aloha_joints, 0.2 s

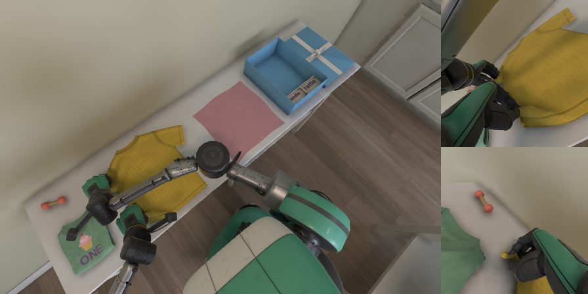R joints 108 -1 -90 64 47 -76 77, 687 99 13, 13 -1 -99, 99 -10 13, 3, tips 16 41 121, 21 59 125, 4 60 124, -12 56 122, -28 58 109. L joints 110 49 -87 128 58 -81 65, 503 78 32, 2 9 -100, -97 26 0, 0, tips 17 -49 121, 18 -60 127, 4 -52 124, -12 -49 122, -28 -51 109. Torso joints 106. Base. Camera 286 -67 759, 19 -28 -94, -82 -57 1
[1.925, 0.847, -1.515, 2.242, 1.010, -1.419, 1.138, 0.00, 0.017, -0.049, 0.121, 0.018, -0.060, 0.127, 0.004, -0.052, 0.124, -0.012, -0.049, 0.122, -0.028, -0.051, 0.109, 1.884, -0.012, -1.579, 1.125, 0.812, -1.331, 1.338, 0.03, 0.016, 0.041, 0.121, 0.021, 0.059, 0.125, 0.004, 0.060, 0.124, -0.012, 0.056, 0.122, -0.028, 0.058, 0.109, 0.106, 0.000, 0.000, 0.000]

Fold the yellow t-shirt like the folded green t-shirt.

[1.926, 0.847, -1.514, 2.244, 1.010, -1.421, 1.139, 0.00, 0.020, -0.071, 0.109, 0.020, -0.036, 0.118, 0.004, -0.047, 0.121, -0.012, -0.049, 0.122, -0.028, -0.051, 0.109, 1.894, 0.020, -1.550, 1.160, 0.831, -1.349, 1.349, 0.00, 0.017, 0.050, 0.118, 0.021, 0.052, 0.122, 0.004, 0.057, 0.123, -0.012, 0.056, 0.122, -0.028, 0.058, 0.109, 0.106, 0.000, 0.000, 0.000]
